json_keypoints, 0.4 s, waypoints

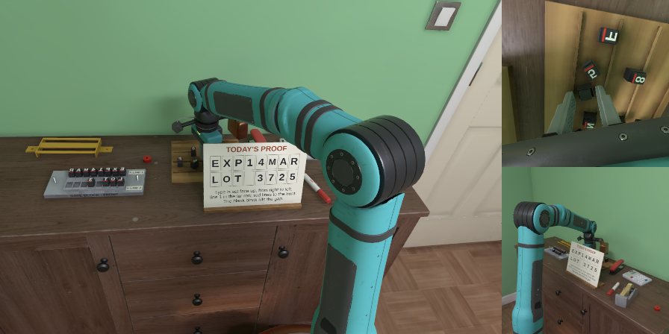R 608 324 40, 0 -1 -100, 87 50 0, 31. Camera -249 284 745, 76 -9 -64, -4 -99 9
{"arm": {"points": [608.3, 324.6, 160.1, 586.3, 311.4, 40.2, 630.4, 336.5, 40.1]}}

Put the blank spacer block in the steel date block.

{"arm": {"points": [608.3, 325.2, 151.5, 586.3, 311.9, 31.6, 630.4, 337.0, 31.5]}}
